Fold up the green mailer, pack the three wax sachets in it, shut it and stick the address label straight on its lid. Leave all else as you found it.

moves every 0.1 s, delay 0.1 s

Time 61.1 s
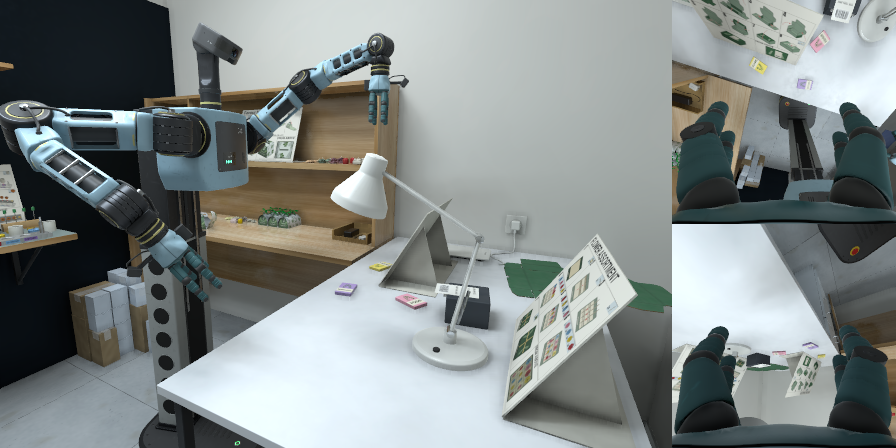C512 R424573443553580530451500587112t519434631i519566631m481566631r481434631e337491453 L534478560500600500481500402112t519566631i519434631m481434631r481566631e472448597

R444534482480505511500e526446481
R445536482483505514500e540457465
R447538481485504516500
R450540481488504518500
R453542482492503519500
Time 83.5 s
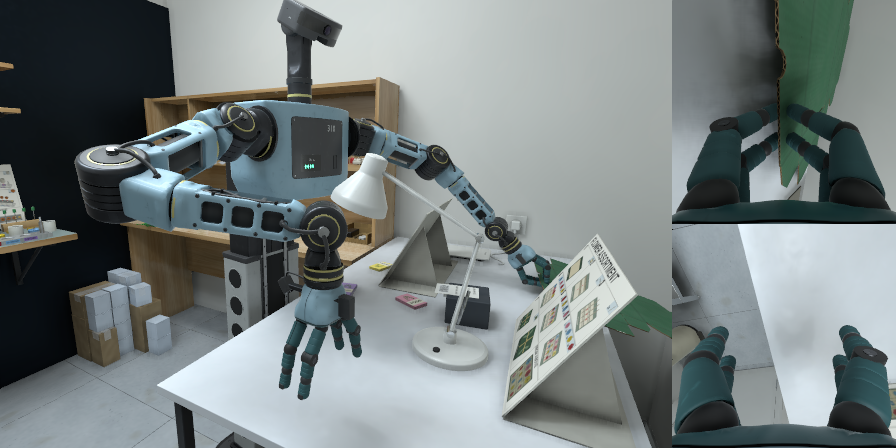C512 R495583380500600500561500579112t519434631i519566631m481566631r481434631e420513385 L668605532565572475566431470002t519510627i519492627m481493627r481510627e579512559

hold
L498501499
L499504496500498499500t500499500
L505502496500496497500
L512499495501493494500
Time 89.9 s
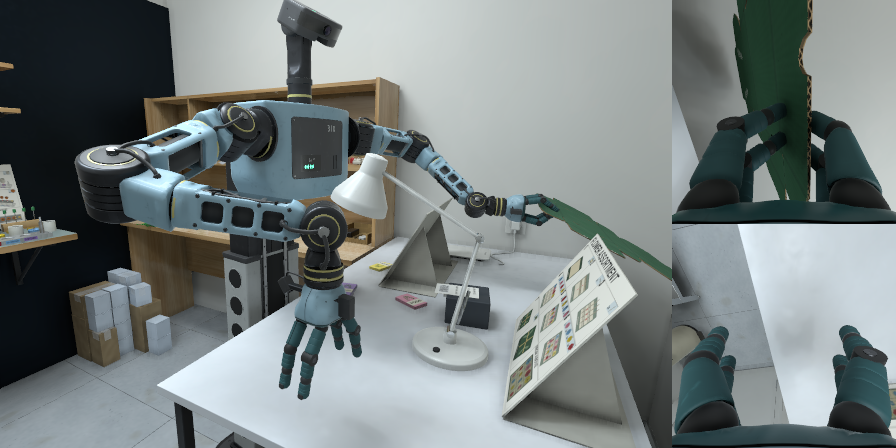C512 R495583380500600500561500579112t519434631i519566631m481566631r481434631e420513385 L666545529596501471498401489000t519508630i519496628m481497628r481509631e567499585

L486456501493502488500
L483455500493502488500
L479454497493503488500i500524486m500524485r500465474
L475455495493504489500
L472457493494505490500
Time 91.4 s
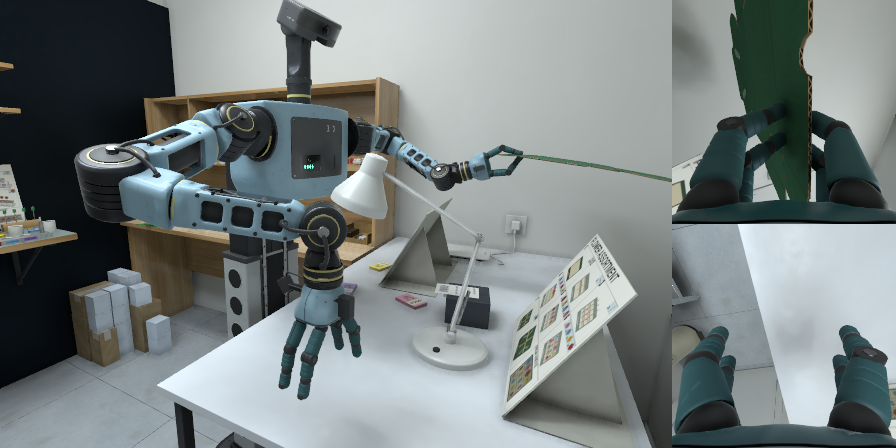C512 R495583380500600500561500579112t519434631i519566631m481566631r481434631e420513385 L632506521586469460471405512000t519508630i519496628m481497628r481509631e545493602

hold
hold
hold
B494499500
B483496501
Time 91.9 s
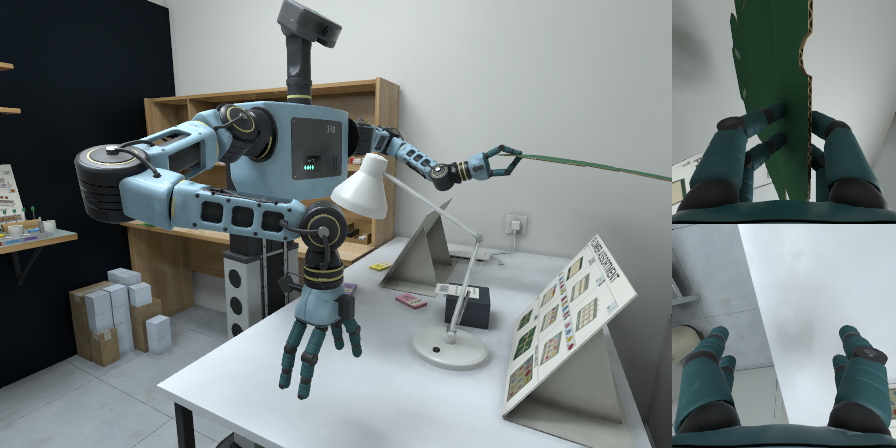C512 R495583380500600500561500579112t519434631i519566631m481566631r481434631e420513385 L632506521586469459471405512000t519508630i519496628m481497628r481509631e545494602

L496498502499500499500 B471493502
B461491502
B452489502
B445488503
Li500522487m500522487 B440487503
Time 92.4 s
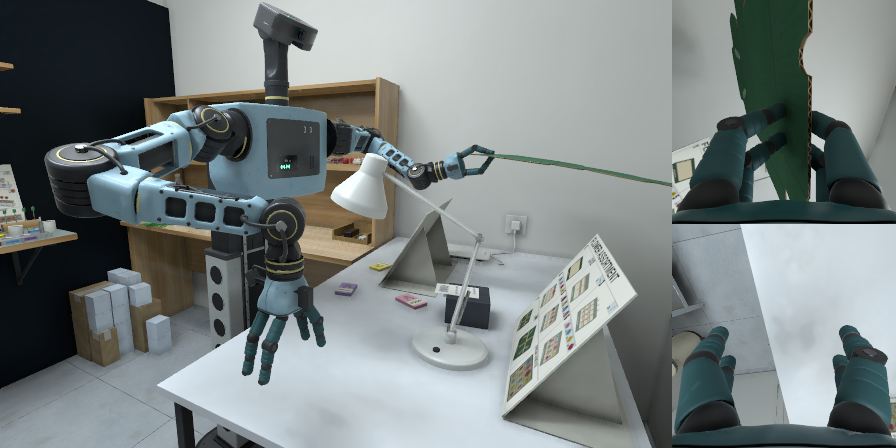C512 R477582389500600500560500580112t519434631i519566631m481566631r481434631e404513392 L612506531586468460471405512000t519508630i519496628m481497628r481509631e528494610

B438486503
B438486503
B440486503
B445487503
B452489503
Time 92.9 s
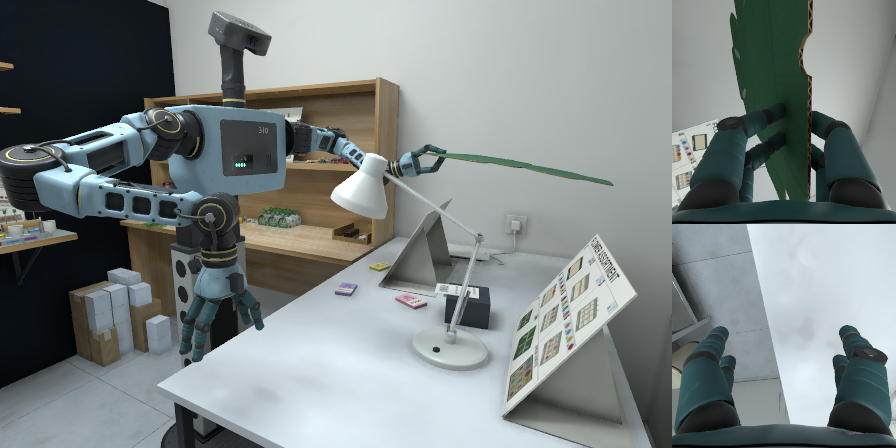C512 R447582403500600500560500580112t519434631i519566631m481566631r481434631e375513405 L581506547587468461471405512000t519508630i519496628m481497628r481509631e496494625

B461492502
Li500522488r500464471 B472494501
B483496501
hold
L503501498 B495496501
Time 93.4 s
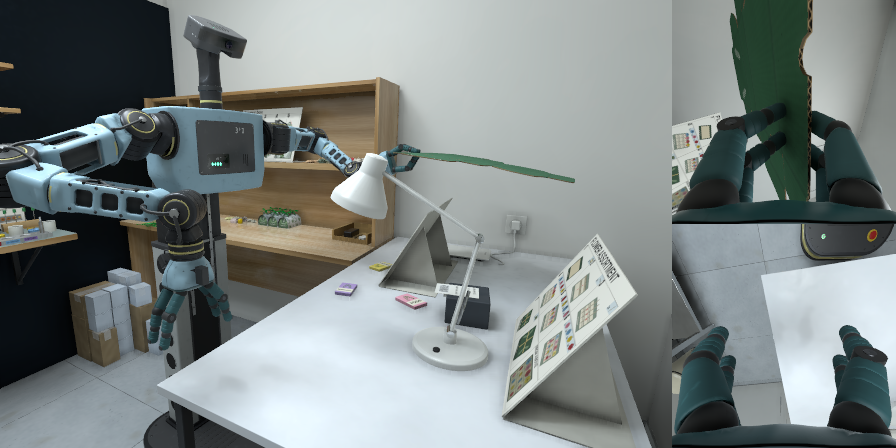C512 R432582411500600499559500581112t519434631i519566631m481566631r481434631e358513413 L565506555587468462471405512000t519508630i519496629m481496629r481509631e477494633

B490490502
B482484504
B475478505
B468473506
B463468508
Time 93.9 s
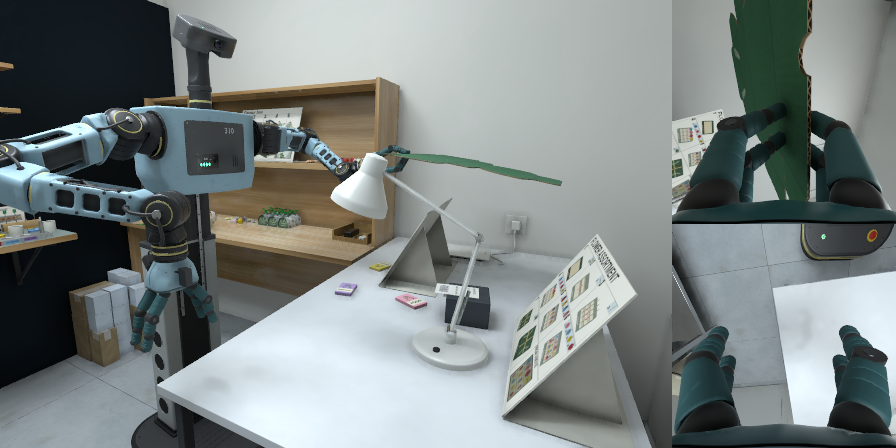C512 R423582410500600500558501581112t519434631i519566631m481566631r481434631e349513411 L554506556587469463471405511000t519508630i519496629m481496629r481509631e466494633

B459463509
Lt500476485m500522488r500464470 B456460510
B452458510
B450456511
B449454511
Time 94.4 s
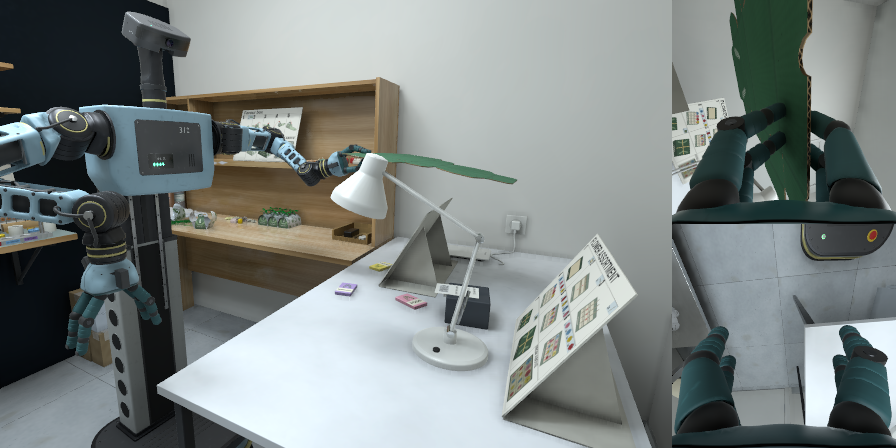C512 R395583407500600500555501584112t519434631i519566631m481566631r481434631e323513406 L521507558589469466470405510000t519508630i519496629m481496629r481509631e432494632

B449454511
B449455511
B451457511
B454459510
Li500521489m500522488 B458463509
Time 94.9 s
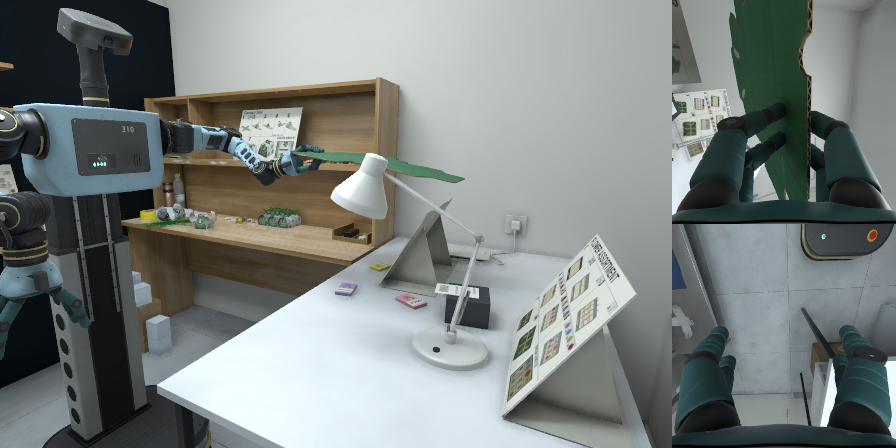C512 R364583403500600500551500586112t519434631i519566631m481566631r481434631e292513399 L483506558590469470470405509000t519508630i519496629m481496629r481509631e391494629

B462467508
B467471507
B474476506
B480482504
B486489503
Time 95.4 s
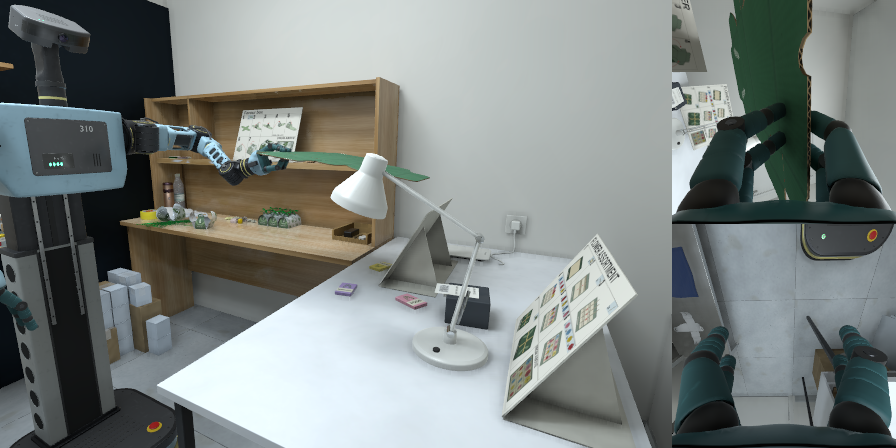C512 R344582399500600500549500587112t519434631i519566631m481566631r481434631e270513393 L459506558591468472469405508000t519508630i519495629m481496629r481509631e362494626

B493495501
hold
Lt500476484m500521488r500464469
hold
hold
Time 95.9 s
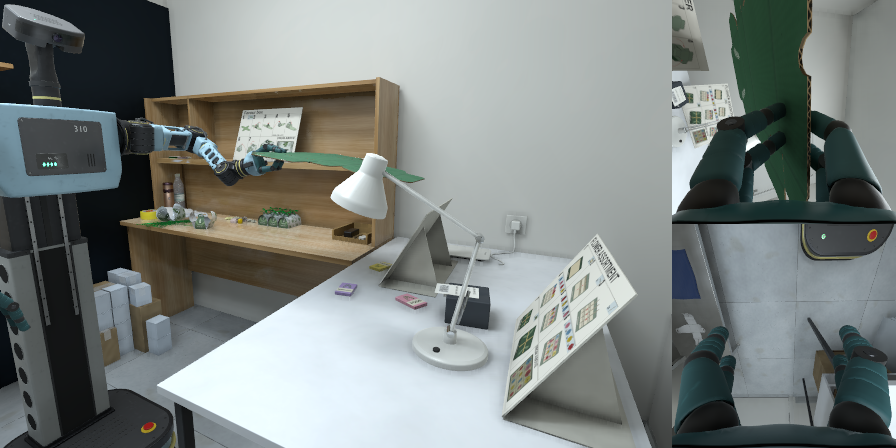C512 R341583399500600500549501587112t519434631i519566631m481566631r481434631e265513392 L455507558591469472470405508000t519508630i519495629m481496629r481509630e357494626

hold
hold
hold
hold
R499501500 L499500500
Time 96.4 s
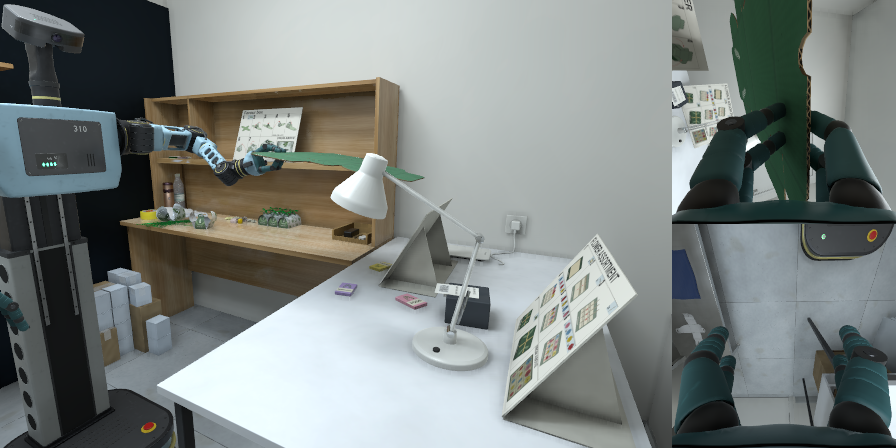C512 R340583399500600500549500587112t519434631i519566631m481566631r481434631e265513392 L455506558591469472470405508000t519508630i519495629m481496629r481509630e357494626

R499506500e500507500 L498506500e500507500
R498515500e500516500 L498514500e500515500
R499523500e500524500 L499522500e500524500
R499526500e500527500 L499526500e501527500
R500524500e500526500 L499524500e500526500
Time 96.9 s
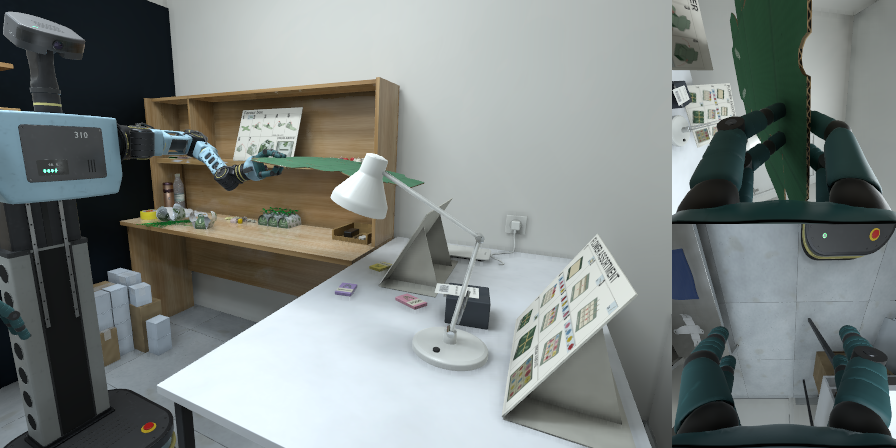C512 R340588399500600500549500587112t519434631i519566631m481566631r481434631e265517392 L455512558591469472470405508000t519508630i519495629m481496629r481509630e357498626

R499517500e500519500 L499517501e500519500
Re500510500
hold
Li500520490m500521489
hold
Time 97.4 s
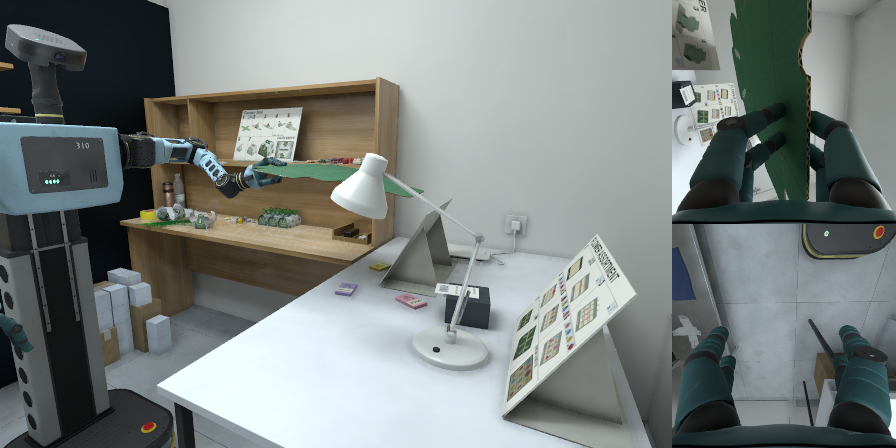C512 R340593399500600500549500587112t519434631i519566631m481566631r481434631e265524392 L455517558591469472470405508000t519508630i519495629m481496629r481509630e357505626

hold
L490506497
L481513494500502500500
L469524489501503500500
L461532485501504500500
L459536479501504500500
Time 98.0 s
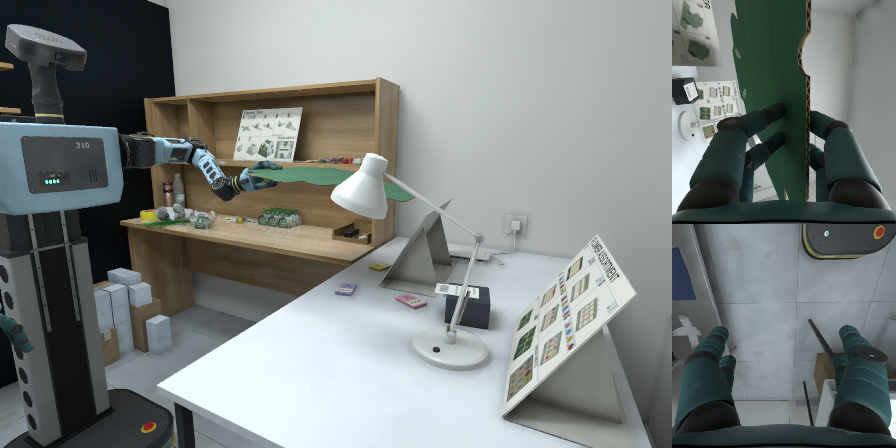C512 R340594399500600500549500587112t519434631i519566631m481566631r481434631e265524392 L450521557591469471470405508000t519508630i519495629m481496629r481508630e356505626

L461538475
L467538472501502499500
L472538468
L475538464
L477539461500501500500
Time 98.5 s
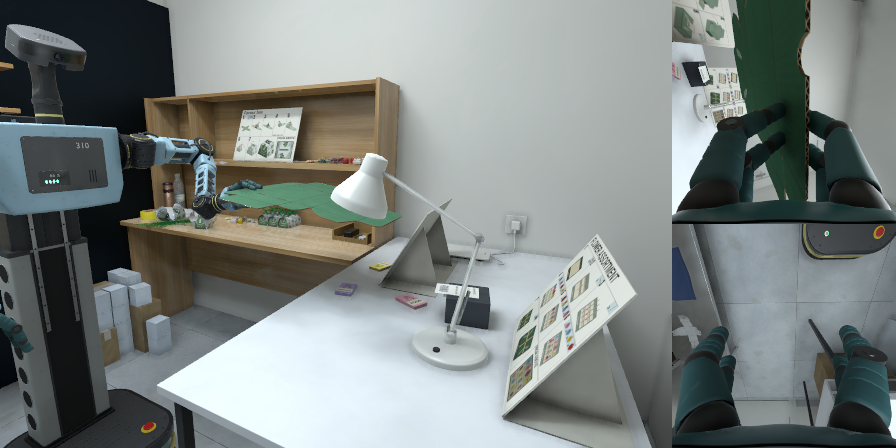C512 R340594399500600500549500587112t519434631i519566631m481566631r481434631e265524392 L436536548590470468471405508000t519508630i519495629m481496629r481508630e366507622

L478539457e551533460
L479538454
L480537452
L481536451e527546451
L483535450e518547451
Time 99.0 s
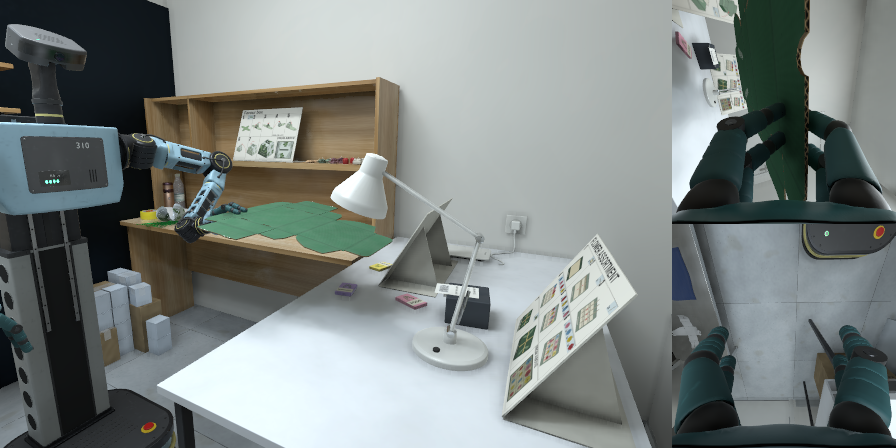C512 R340594399500600500549500587112t519434631i519566631m481566631r481434631e265524392 L426554529589470467471405508000t519508630i519495629m481496629r481508630e386521605

L485533450
L488531449e504544453
L490530447e499541452
L493527443
L495525440
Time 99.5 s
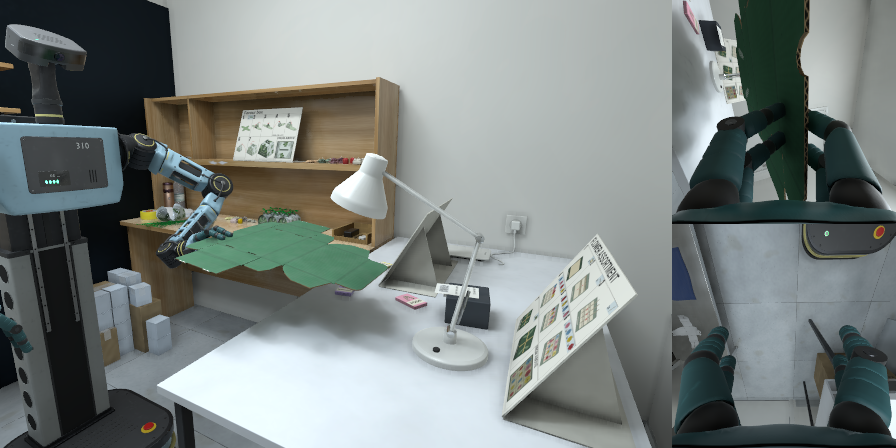C512 R340594399500600500549500587112t519434631i519566631m481566631r481434631e265524392 L420568507589469467470405508000t519508630i519495629m481496629r481508630e391540584

L498524438
L499523438
L501524440
L501525445501501502500
L500529454e481513451
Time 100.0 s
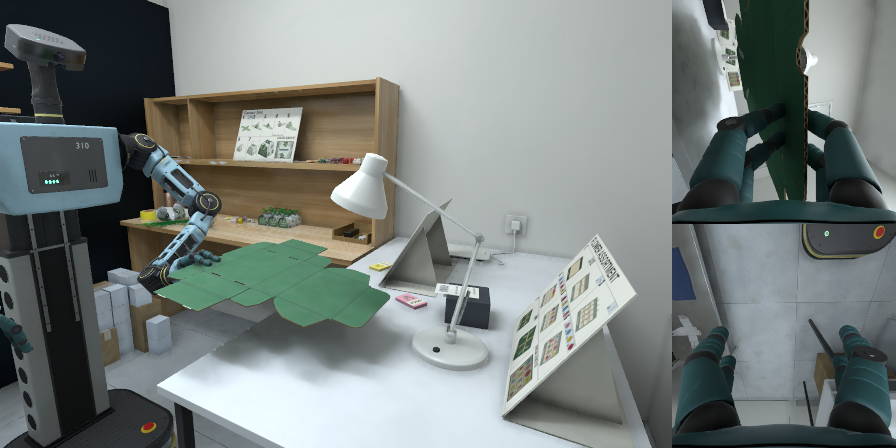C512 R340594398500600500549500587112t519434631i519566631m481566631r481434631e265524392 L418579481589469468470405508000t519508630i519495629m481496629r481508630e386553560

L499533463501501503500
L498541472503500507500
L498549479504500512500
L499555487504500515500
R500499502 L499557494504500516500
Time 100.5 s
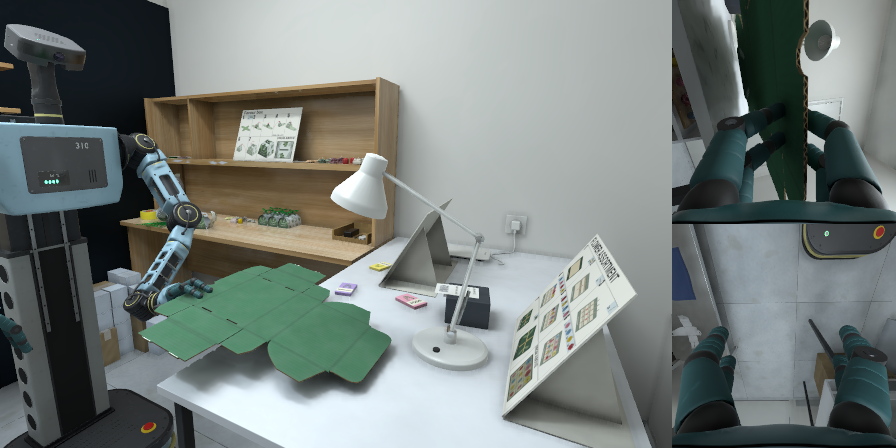C512 R340594398500600500549500587112t519434631i519566631m481566631r481434631e265524392 L418592466591473467474404507000t519508630i519495629m481496629r481508630e375559542

L499551499503500514500
L499540501502501512500
L500525502
L500512502t500477484i500522488m500523487
hold
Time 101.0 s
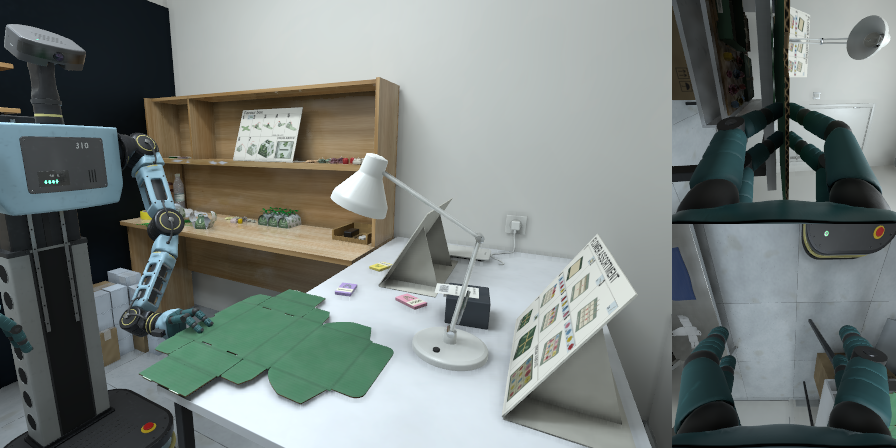C512 R340594399500600500549500587112t519434631i519566631m481566631r481434631e265524392 L417614463594493466493400502000t519507629i519494630m481495630r481507629e365562535

hold
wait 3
L500499501500500500500
hold
L501500502
hold
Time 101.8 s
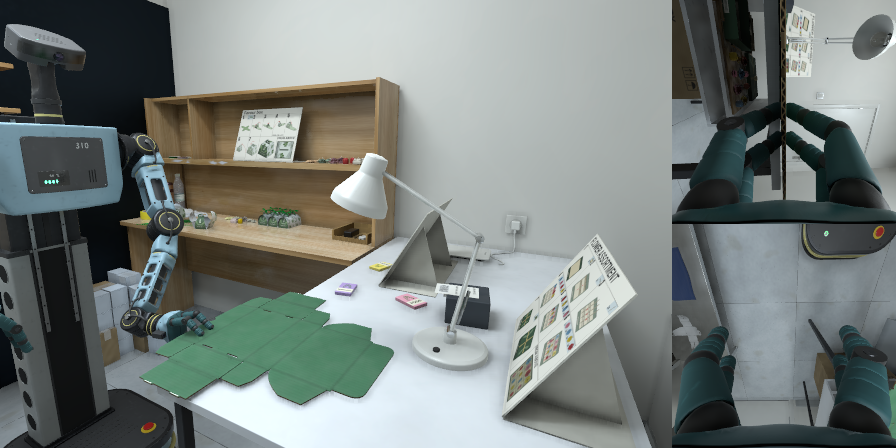C512 R340594399500600500549500587112t519434631i519566631m481566631r481434631e265524392 L417615463594495466495400502000t519506629i519494630m481494630r481507629e365563535

hold
hold
L503499499t500478485i500524487m500524486
L506499498t500483490i500518491m500519490r500472480
Lt500494497i500506497m500507497r500489494
L503499499t500501500i500499500m500499500r500501500
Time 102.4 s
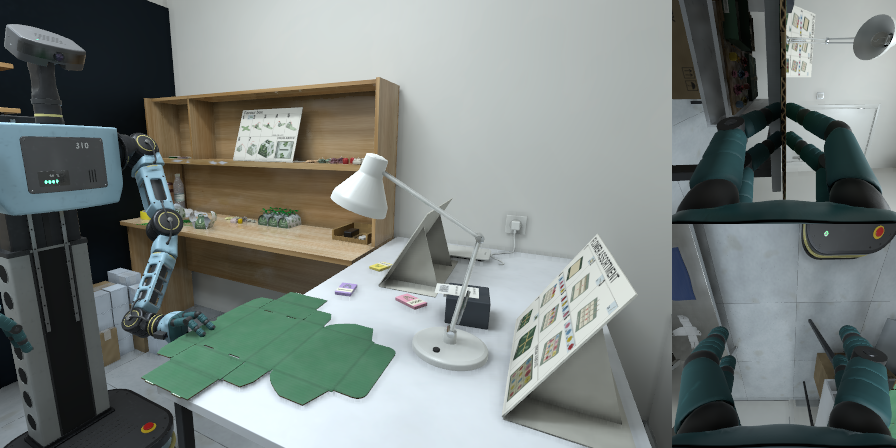C512 R340594399500600500549500587112t519434631i519566631m481566631r481434631e265524392 L419615463594495466495400502000t519507629i519494630m481494630r481507629e364562534

Lt500503500i500497500m500497500r500503500
Lt500504500i500495500m500495500r500504500
Lt500512500i500486500m500486500r500512500
Lt500511501i500488501m500486500r500510501
Lm500491500r500508501
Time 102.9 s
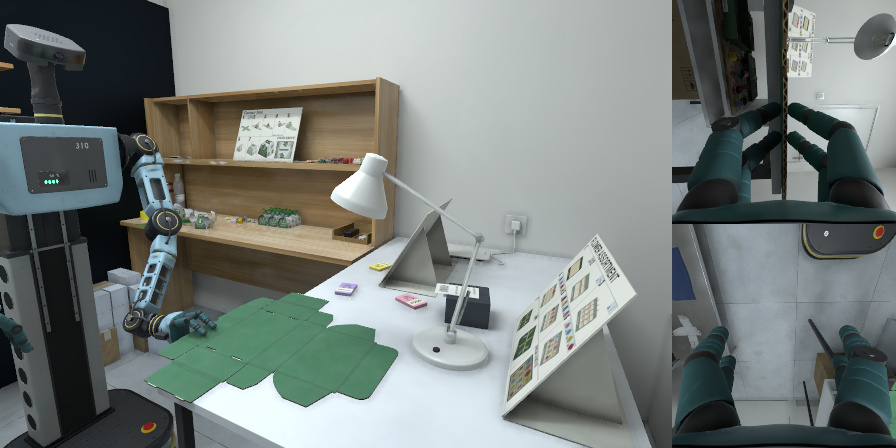C512 R340594399500600500549500587112t519434631i519566631m481566631r481434631e265524392 L419615462594495466495400502009t519513630i519488630m481488631r481513630e364562533

hold
Lt500501501
L497499502t500503500i500496500m500497500r500504500
L486500506t500503500i500497500
L471501511t500506500i500494500m500494500r500506500
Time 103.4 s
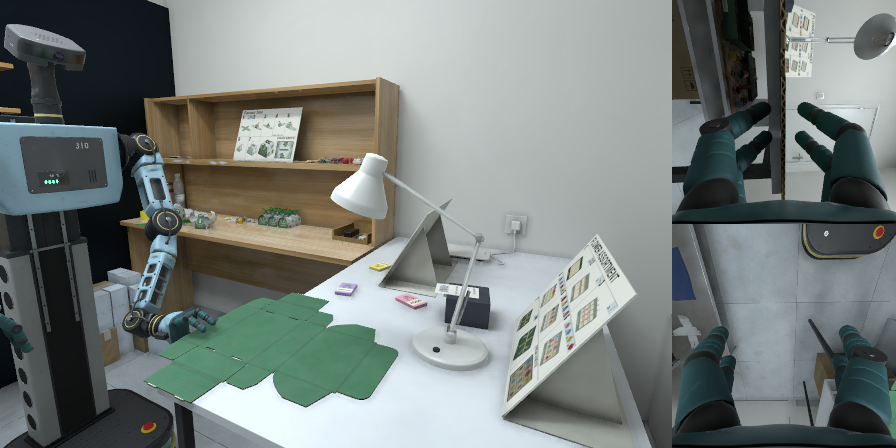C512 R340594399500600500549500587112t519434631i519566631m481566631r481434631e265524392 L419615463594495466495400502028t519522631i519478631m481478631r481522631e364562533

L455501516i500496500
L445502521499499501500t500506500i500494500m500494500r500506500
L452504530496498506500e500508527
L466508538493496512500t500506500i500494500m500494500r500506500
L482514541490495516500t500516500i500483500m500483500r500517500
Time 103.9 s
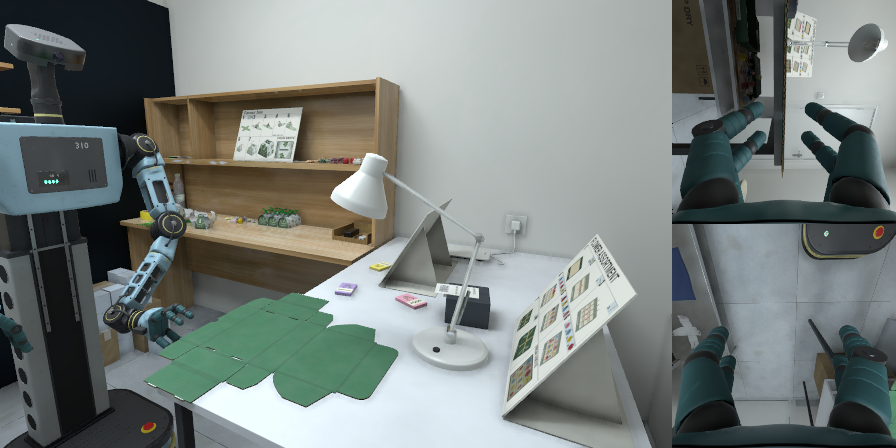C512 R340594399500600500549500587112t519434631i519566631m481566631r481434631e265524392 L401617471594498467500400504043t519530631i519471631m481471631r481529631e364566542

L491518540489494518500t500526500i500473500m500473500r500527500
L496521538489493519500t500529501i500467500m500467500r500533500
L498521536489494519500
L499519534489494520500t500512499
L499517533490494520500
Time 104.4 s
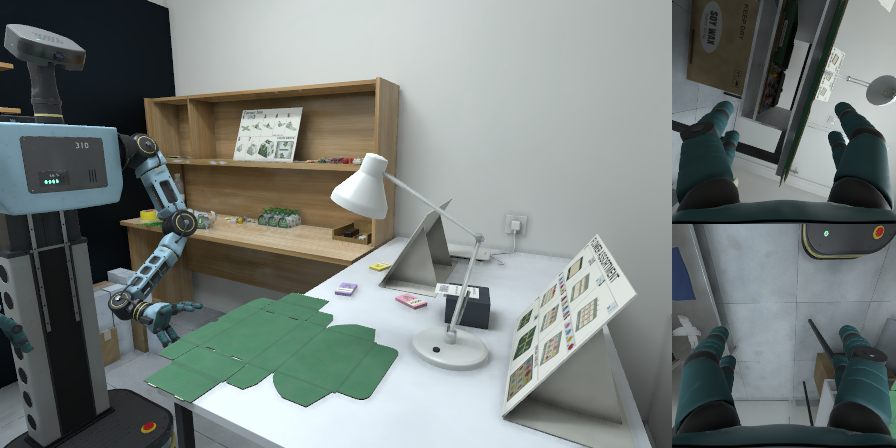C512 R340594399500600500549500587112t519434631i519566631m481566631r481434631e265524392 L398625487594520473526405519110t519563632i519436632m481437631r481563631e367567556

L501514532490494520500
L502512530490495520500t500501500
L503509529490495520500
L503505527490495520500
L504501523491494520500
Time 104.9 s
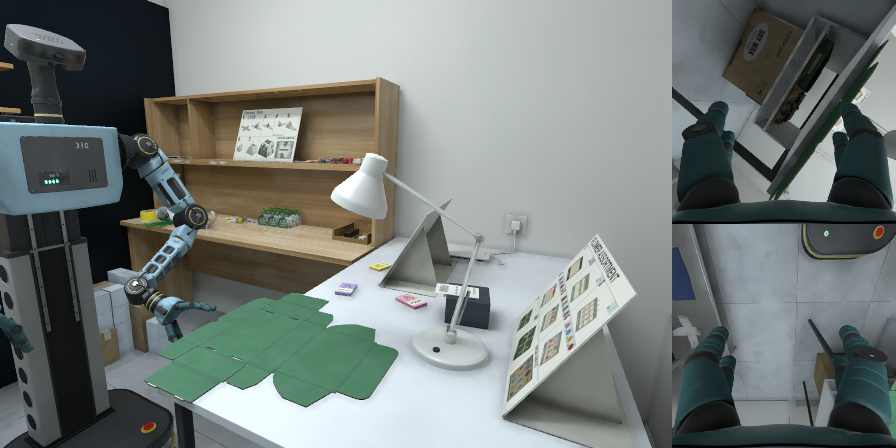C512 R340594399500600500549500587112t519434631i519566631m481566631r481434631e265524392 L399631500586544476550421534112t519566631i519434631m481434631r481566631e371564571

L506496520491494520500
L509489514492495521500
L514480507492495521500
L519468498493495521500
R501498503 L522459491494495521500e525472512
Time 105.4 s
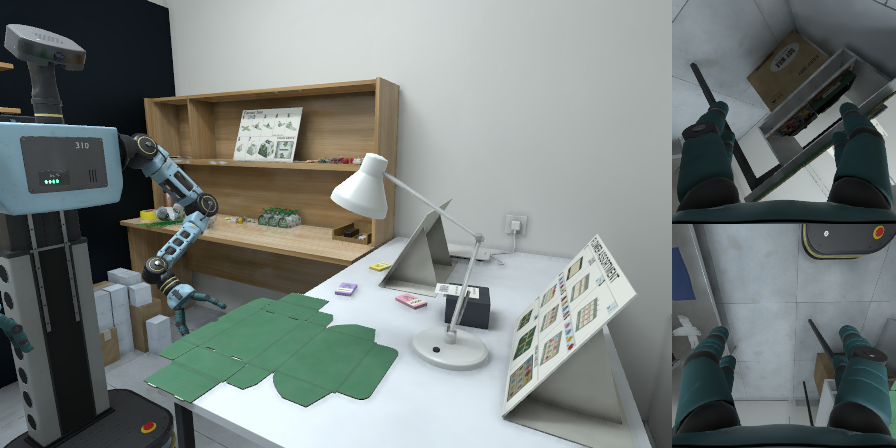C512 R340594399500600500549500587112t519434631i519566631m481566631r481434631e265524392 L401629506573564476567441546112t519566631i519434631m481434631r481566631e376556584

R508490513 L523452486496495521500
R518482525 L522449484497494522500
R524476534 L516451487499493522500
R527473538 L511454490499493522500
R528472539 L504458494501492521500
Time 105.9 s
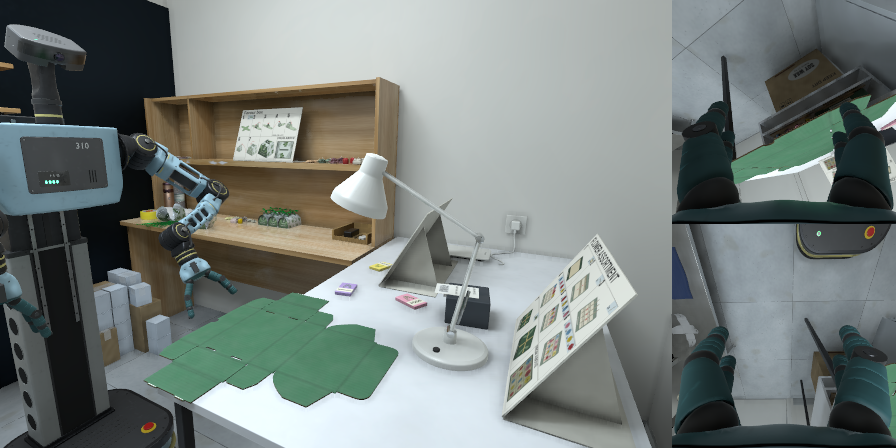C512 R346588406500600500549500587112t519434631i519566631m481566631r481434631e270527392 L410609501549584479577469556112t519566631i519434631m481434631r481566631e386545587

R527472539 L499459497502490521500
R528472539 L495460497503489520500
R527472539 L492459496503487519500
R527472539e546504510 L490458495504486518500
R527473539e546494508 L489456493505485517500
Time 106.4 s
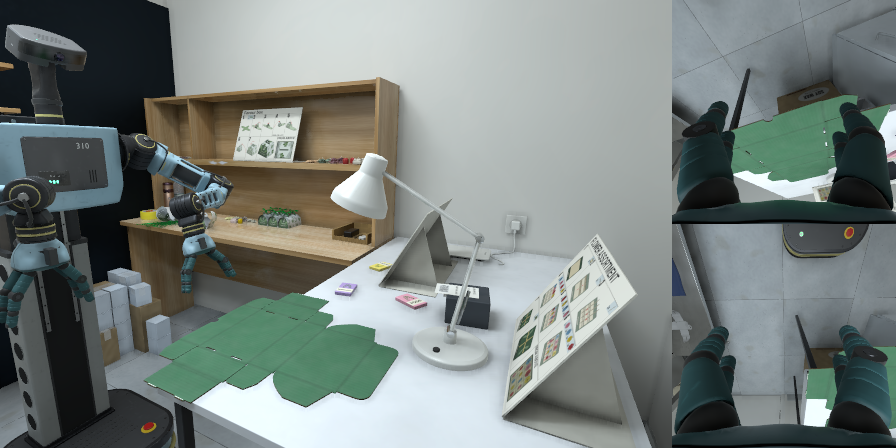C512 R359576422500600499549501587112t519434631i519566631m481566631r481434631e287534395 L409592499526596487573490567112t519566631i519434631m481434631r481566631e392539584

R528473539e547484507 L488454491505484516500
R526474537e545479507 L487452489505483515500
R518481526e531483505 L487450488505482514500e517484468
R509489514 L487451488505482513500e518476470
L490464491504487509500e514478478
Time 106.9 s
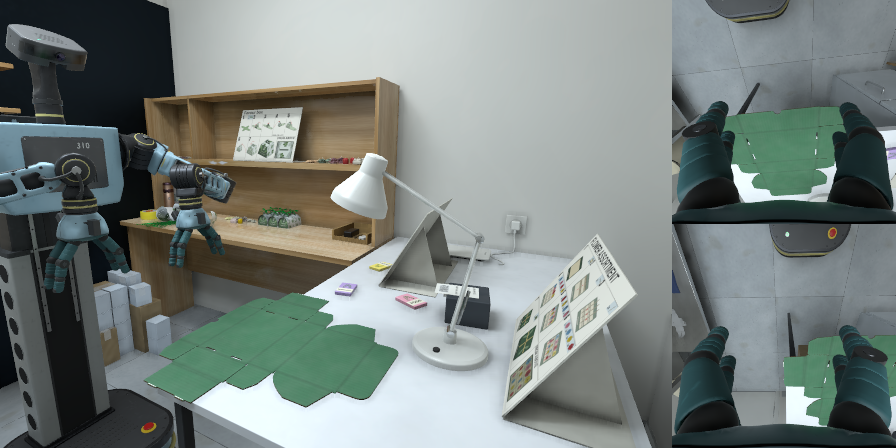C512 R369567436500600499549501587112t519434631i519566631m481566631r481434631e305529397 L404575496508600496558499581112t519566631i519434631m481434631r481566631e397536573

hold
hold
hold
hold
hold
